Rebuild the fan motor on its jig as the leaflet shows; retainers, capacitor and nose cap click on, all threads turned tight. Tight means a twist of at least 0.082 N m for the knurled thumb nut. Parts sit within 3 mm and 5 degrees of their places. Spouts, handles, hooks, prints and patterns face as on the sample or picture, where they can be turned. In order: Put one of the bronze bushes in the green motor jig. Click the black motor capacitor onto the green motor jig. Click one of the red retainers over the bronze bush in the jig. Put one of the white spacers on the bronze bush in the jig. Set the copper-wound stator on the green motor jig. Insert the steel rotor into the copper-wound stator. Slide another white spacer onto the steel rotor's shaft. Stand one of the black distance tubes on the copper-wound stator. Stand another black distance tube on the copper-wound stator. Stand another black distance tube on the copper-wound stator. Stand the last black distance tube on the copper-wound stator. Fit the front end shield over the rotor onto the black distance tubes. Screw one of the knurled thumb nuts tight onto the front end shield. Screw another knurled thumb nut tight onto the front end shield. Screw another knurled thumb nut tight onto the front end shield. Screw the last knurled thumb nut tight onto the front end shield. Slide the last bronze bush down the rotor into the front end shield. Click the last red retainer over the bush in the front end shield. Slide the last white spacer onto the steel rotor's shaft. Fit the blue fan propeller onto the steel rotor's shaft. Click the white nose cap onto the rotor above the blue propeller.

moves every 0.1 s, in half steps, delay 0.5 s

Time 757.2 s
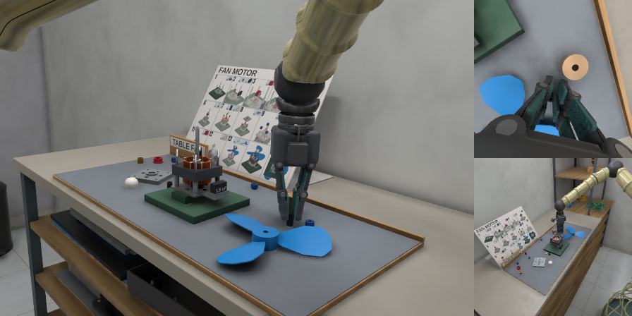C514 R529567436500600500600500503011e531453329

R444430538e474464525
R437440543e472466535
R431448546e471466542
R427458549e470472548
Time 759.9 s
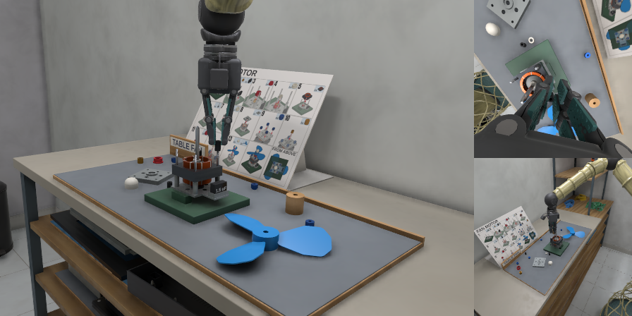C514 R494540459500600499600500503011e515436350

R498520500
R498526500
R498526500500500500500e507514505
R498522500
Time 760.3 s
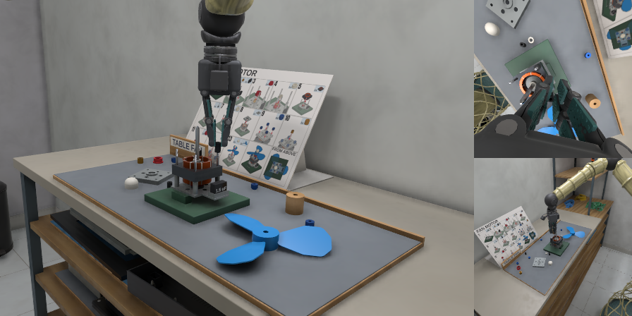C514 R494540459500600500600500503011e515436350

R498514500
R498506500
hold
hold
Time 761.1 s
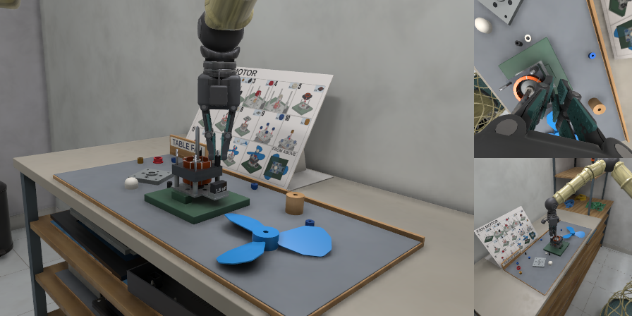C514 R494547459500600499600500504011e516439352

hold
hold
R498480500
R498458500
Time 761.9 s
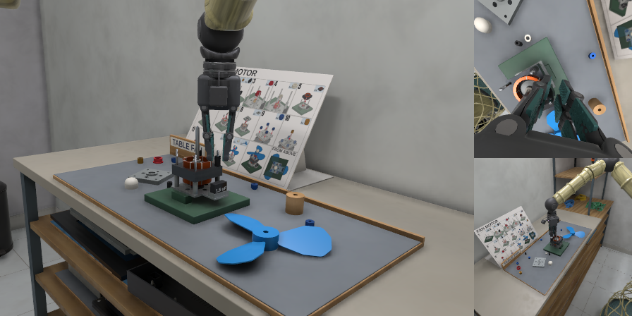C514 R494547459500600500600500504018e516439352

R459464523500474500500
R454494528500470500503
R451520531500468500500e493514542
R449538531500466500500e496524547
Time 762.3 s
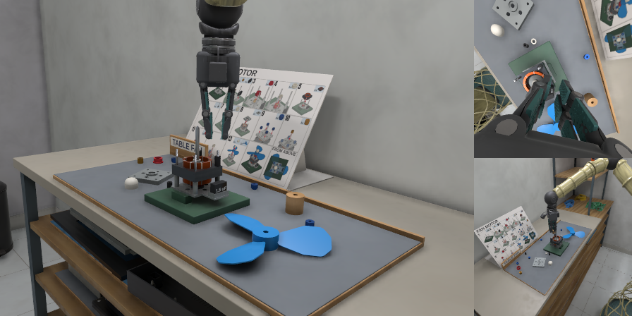C514 R493534460500600500600500506018e514435349

R448556529500466500500e497528551
R448566529500466500500e495530556
R450576529500468500500e494536558
R452582529500470500500e494540558
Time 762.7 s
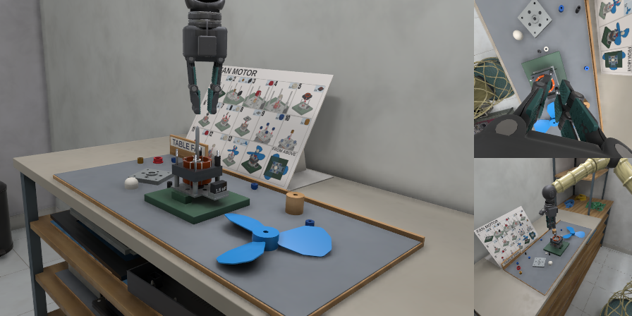C514 R485526464500600500597500524021e511432352

R461582523500474500500
R469576518500478502500
R480560512502486502500
R489542506502492500500
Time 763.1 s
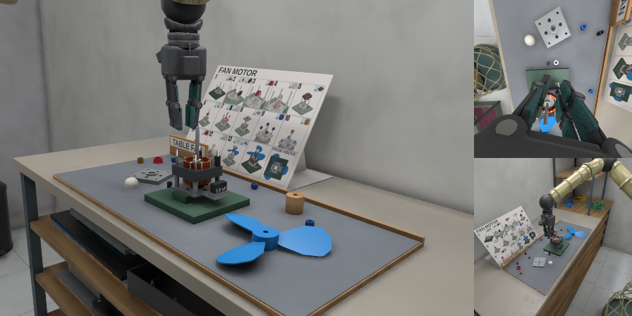C514 R474537471501600500588500548021e509438363

R494520501e503514508
R498506500e504508501
hold
hold
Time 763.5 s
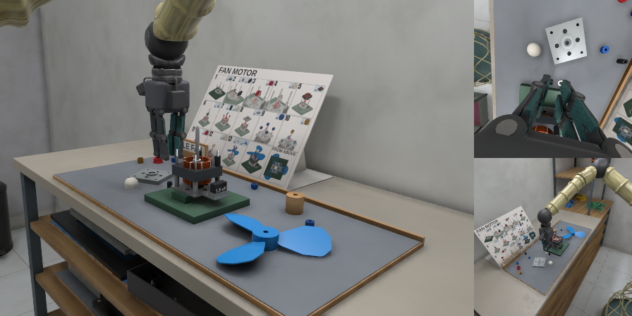C514 R465554476500600499576500565021e508446375

hold
hold
hold
hold
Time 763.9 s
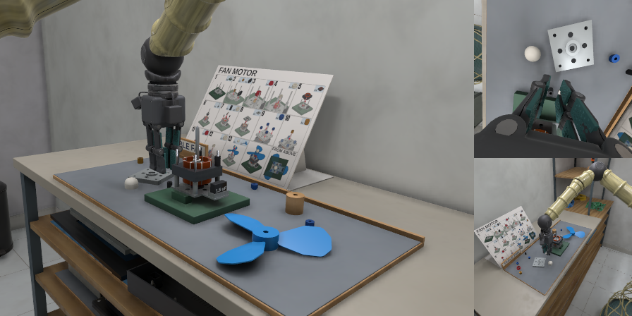C514 R463560477501600500574500568021e508449378

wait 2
R500512500
R500526500
R500532500
R500530500
R500520500
R500510500
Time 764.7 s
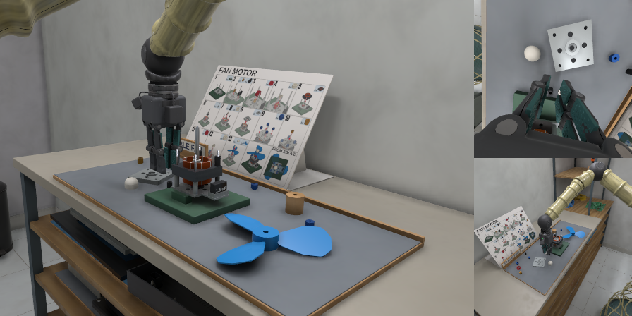C514 R463560477500600500574500568021e508449378

hold
hold
R498498500500500500487
hold
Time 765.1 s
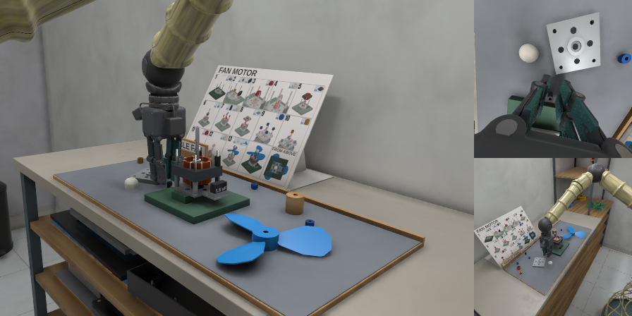C514 R463567477500600500574500568021e507452381

hold
R500500500
hold
hold
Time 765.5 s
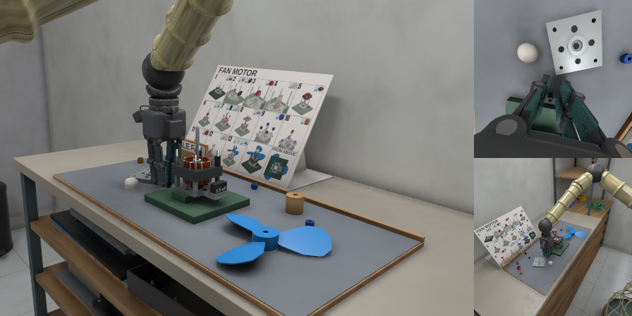C514 R463568477500600500574500568021e507452381

R500482500e505498493
R500462500
R501438494
R504422487e502466465
R508412476e508464452
R512412465e510462443
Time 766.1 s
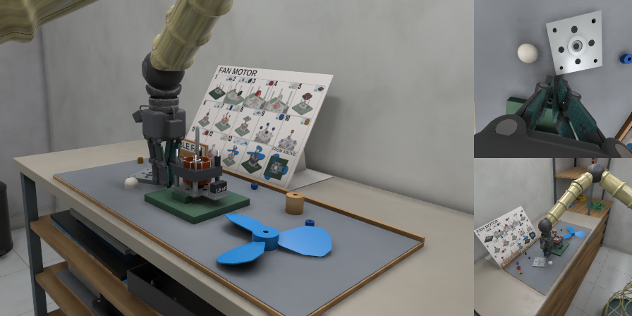C514 R463568477500600500574500568011e507452381

R516422453e515466434
R519434446
R521454446
R518474452
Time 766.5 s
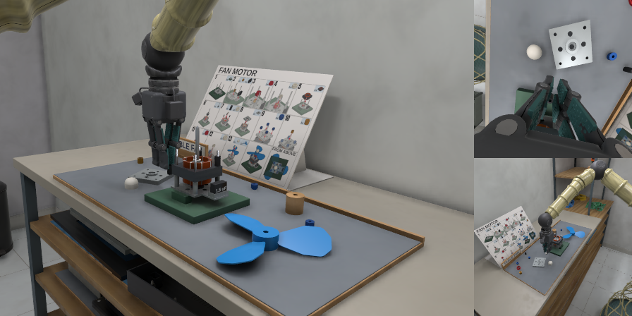C514 R464555476500600500574500567011e508447375

R511496468
R505508485
R501508496
hold
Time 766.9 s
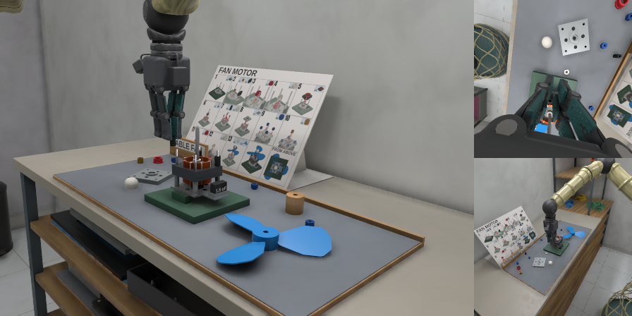C514 R468537465500600501574499568011e512438358

hold
hold
hold
hold
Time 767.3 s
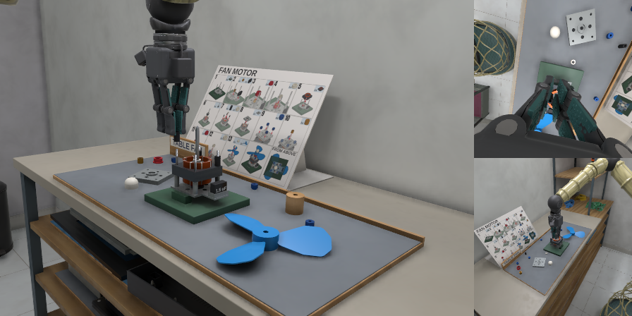C514 R470536459500600500574500568011e514437354

R498510500
R498520500
R500522500e507512507
R500514500
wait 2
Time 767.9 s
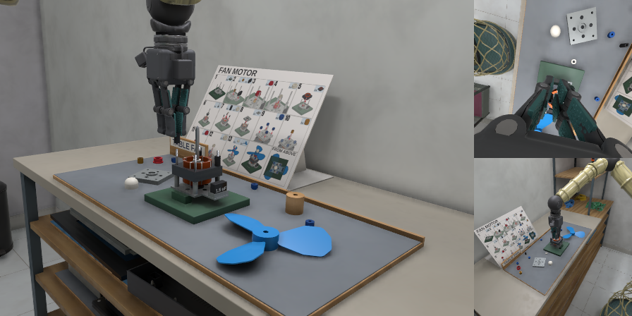C514 R470536459500600500574500568011e514437354

hold
R500510500
R500520500
R498526500
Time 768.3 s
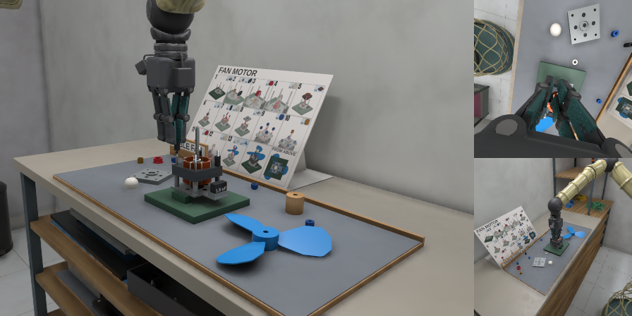C514 R470540459500600500574500568011e515439355

R498526500
R500520500
R500514500
hold
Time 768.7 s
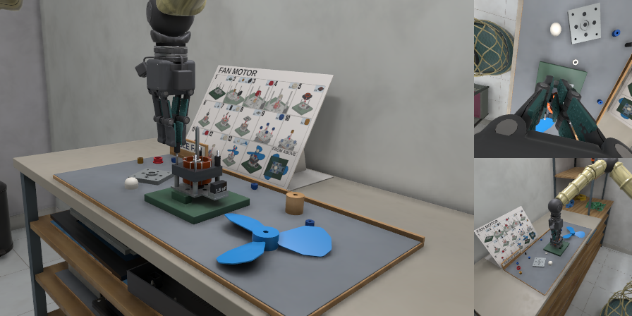C514 R470542458500600500574500568011e515439355

hold
R500500500
hold
hold
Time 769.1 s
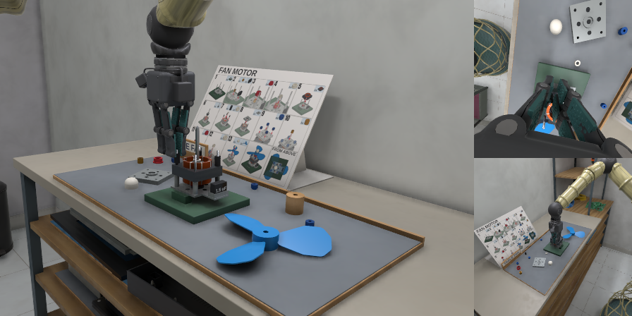C514 R470547459500600500574500568011e515441357

hold
R498500500500500500507
hold
hold
R500500500
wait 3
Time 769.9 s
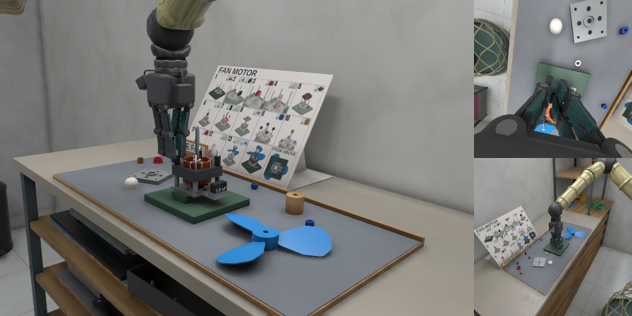C514 R470547459500600500574500568013e515441358

R500488500
R498476498e501496492
R498458498e500492486
R500450500
R498456502
R497472509
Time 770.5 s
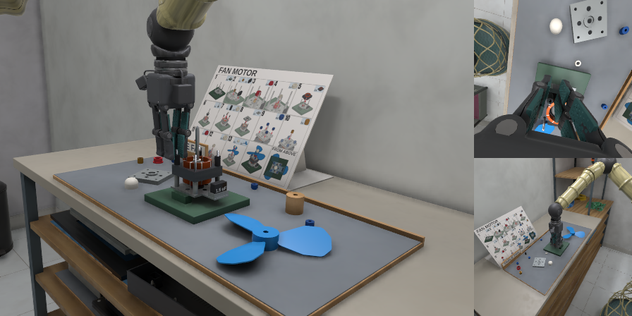C514 R470547459500600500574500568018e515441358

R503496530500494500500
R507514554500488500500
R507530576498484500500e491534566
R507534588500482500503e489544577
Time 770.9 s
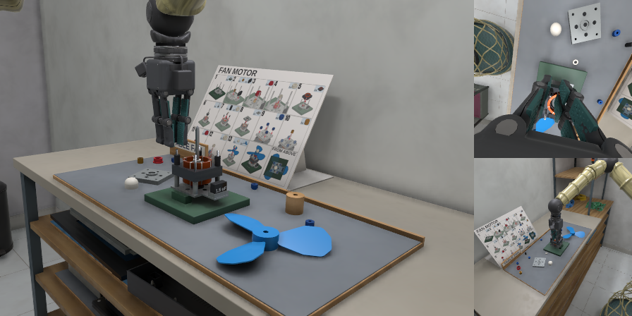C514 R470539458500600500574500568018e514439355

R508536594502480500500e483546578
R510536594502480500500e479546579
R510536592502480500500e477548577
R508538594502480500500e475550575
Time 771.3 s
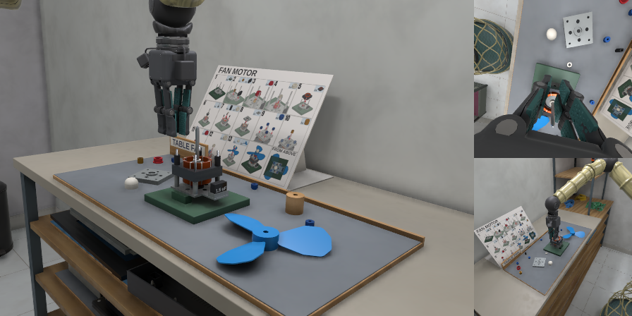C514 R471537465500600500571500571018e513439359

R508538594502480500500e470554574
R510538592502480498500e468556573
R509536586502482498500e467556567
R507534576502484500500
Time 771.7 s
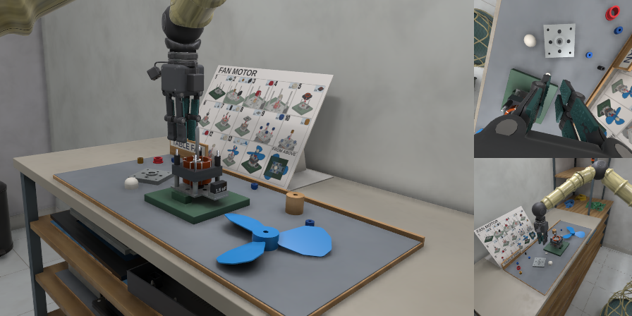C514 R473545484500600499560501580021e509449376

R505530554502488500500
R504524534502492500500
R501512516
R499502506
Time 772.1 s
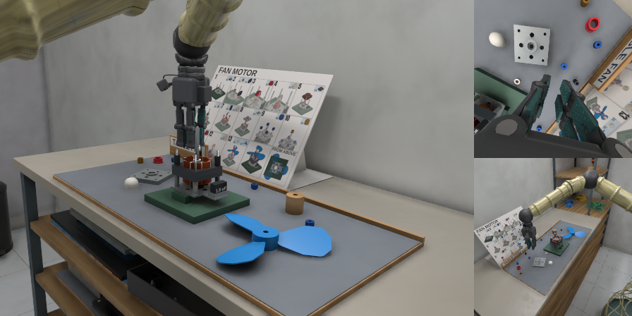C514 R475554507500600499545501589021e501464397

R500498500502500498500
hold
hold
hold
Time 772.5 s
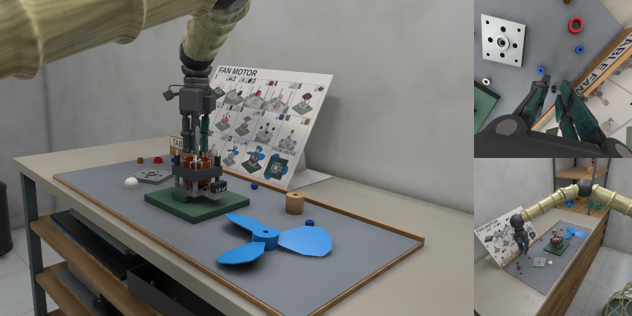C514 R476560517499600499538502592021e497471403

hold
hold
R500512500
R500526502
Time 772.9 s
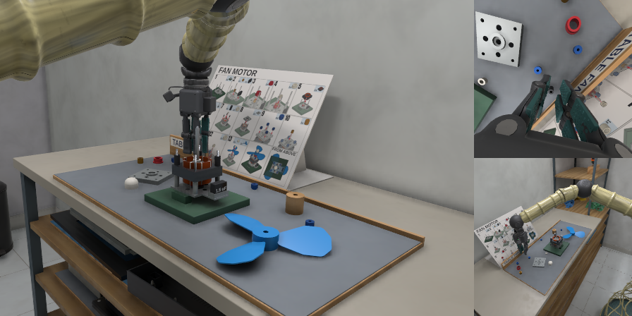C514 R476560518500600499538501592021e496471404

R500532502
R500528500
R500518498
R500510500
hold
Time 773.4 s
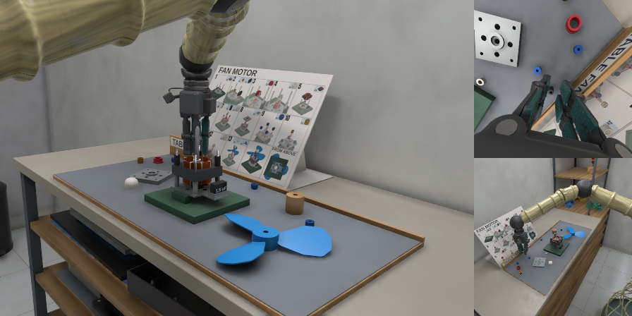C514 R476562518500600499538500592021e496471404

R498500500
R498498500502500500487
hold
R500500500500500500500
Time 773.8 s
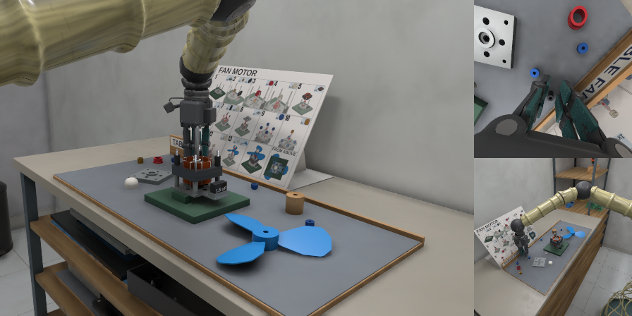C514 R476568518500600499538500592021e496474405

Re504508499
hold
hold
hold
